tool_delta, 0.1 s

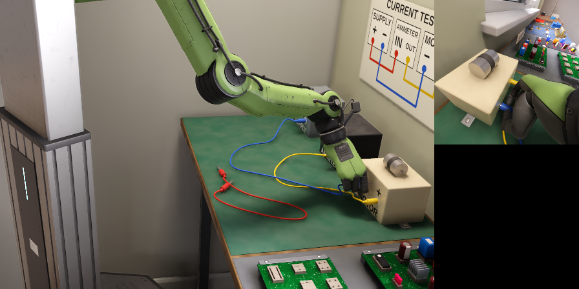R 367 633 1104, 29 92 28, 28 20 -94, 4, tips 14 33 106, 18 58 109, 7 45 63, -11 44 56. Base. Camera 670, 2 43 90, 100 -4 0

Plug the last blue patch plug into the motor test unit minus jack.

R500500501500500500506t500495501i500506499m500500501r500500501 B500500500
